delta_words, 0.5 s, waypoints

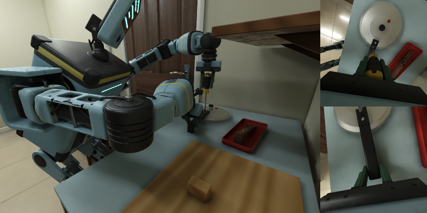R 146 308 616, 29 88 37, 78 0 -62, 32. L 233 150 723, -1 100 0, 88 1 -48, 33. Base. Camera 349, -1 33 94, 100 3 0

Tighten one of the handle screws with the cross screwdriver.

R up 1 cw 1 close 32 L down 8 ccw 30 close 33 B500500500
